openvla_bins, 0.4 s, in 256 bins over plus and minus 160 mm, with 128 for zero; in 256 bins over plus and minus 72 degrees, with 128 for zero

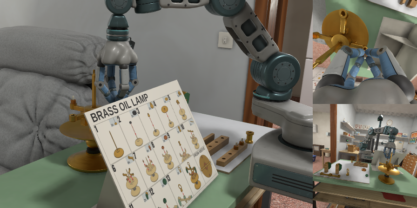R -110 -19 1110, -4 96 27, 45 26 -86, 10, tips 0 -14 156, 14 0 157, 0 15 157, -15 0 157. Base. Camera 498, 4 -96 -26

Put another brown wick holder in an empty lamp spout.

128 129 128 128 128 128 0 128 128 128 128 128 128 128 128 128 128 128 128 128 128 128
